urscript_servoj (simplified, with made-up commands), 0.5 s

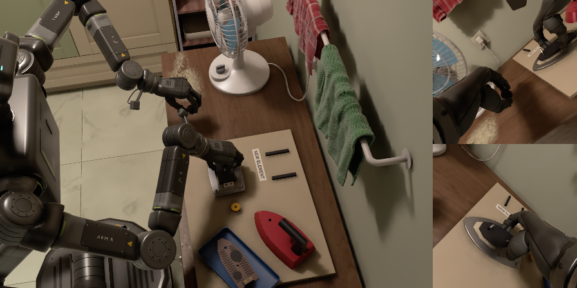R joints 56 13 -65 96 18 -91 63, 520 4 42, 4 -2 -100, 100 0 4, 45, tips 16 16 124, 24 76 125, 7 76 126, -10 43 56, -22 42 51. L joints 96 66 -123 131 2 -50 95, 455 215 72, 36 -8 -93, -90 21 -37, 20, tips 15 -29 124, 23 -62 126, 6 -65 126, -10 -41 64, -21 -39 58. Torso joints 285. Camera 422 -836 1343, 6 58 -82, 98 -19 -6
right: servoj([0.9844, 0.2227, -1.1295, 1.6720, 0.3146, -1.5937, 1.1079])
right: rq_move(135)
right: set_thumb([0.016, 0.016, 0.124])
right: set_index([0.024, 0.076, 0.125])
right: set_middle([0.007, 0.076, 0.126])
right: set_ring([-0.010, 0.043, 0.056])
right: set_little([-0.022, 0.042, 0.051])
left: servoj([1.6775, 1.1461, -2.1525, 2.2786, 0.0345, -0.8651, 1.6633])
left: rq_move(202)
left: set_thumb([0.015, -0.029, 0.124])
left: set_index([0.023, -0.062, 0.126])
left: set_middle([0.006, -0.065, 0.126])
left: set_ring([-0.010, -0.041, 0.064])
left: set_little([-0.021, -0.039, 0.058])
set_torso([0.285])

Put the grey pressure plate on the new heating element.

right: servoj([0.9810, 0.2246, -1.1304, 1.6715, 0.3121, -1.5901, 1.1084])
right: rq_move(123)
right: set_thumb([0.015, 0.013, 0.124])
right: set_index([0.024, 0.079, 0.125])
right: set_middle([0.007, 0.079, 0.126])
left: rq_move(211)
left: set_thumb([0.015, -0.031, 0.124])
left: set_index([0.023, -0.061, 0.125])
left: set_middle([0.006, -0.063, 0.125])
